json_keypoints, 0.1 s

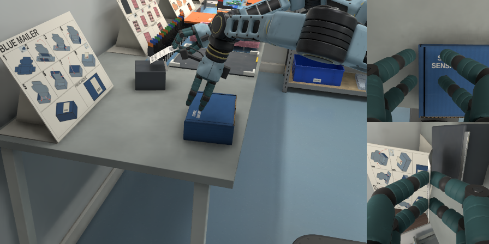R 733 -271 153, 87 27 -42, -40 -12 -91, 0, tips 19 -4 131, 19 7 130, -19 6 130, -19 -5 129. L 592 101 124, 31 1 -95, 5 -100 0, 27, tips 19 21 131, 19 -22 131, -19 -21 131, -19 21 131. Base. Camera 445 1103 592, 16 -87 -47, -98 -20 4
{"right": {"points": [629.3, -303.6, 203.2, 737.4, -270.0, 162.0, 729.4, -272.4, 143.9], "thumb": [18.9, -4.2, 130.7], "index": [18.6, 7.3, 130.1], "middle": [-18.6, 6.3, 129.7], "ring": [-18.6, -5.3, 129.4]}, "left": {"points": [555.1, 99.3, 238.2, 593.3, 77.4, 124.1, 590.9, 124.0, 123.9], "thumb": [18.9, 21.3, 130.7], "index": [18.6, -21.5, 131.1], "middle": [-18.6, -21.1, 131.4], "ring": [-18.6, 21.3, 130.8]}, "base": [0.0, 0.0, 0.000]}

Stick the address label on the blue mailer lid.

{"right": {"points": [574.0, -250.1, 204.1, 684.4, -223.9, 163.7, 676.3, -225.8, 145.5], "thumb": [18.8, 6.0, 125.9], "index": [18.6, -6.2, 123.3], "middle": [-18.6, -6.6, 123.1], "ring": [-18.6, 6.1, 123.8]}, "left": {"points": [554.6, 99.0, 238.4, 592.9, 77.2, 124.4, 590.4, 123.7, 124.2], "thumb": [18.8, 21.2, 130.6], "index": [18.6, -21.5, 131.0], "middle": [-18.6, -21.4, 131.1], "ring": [-18.6, 21.6, 131.1]}, "base": [0.0, 0.1, 0.000]}
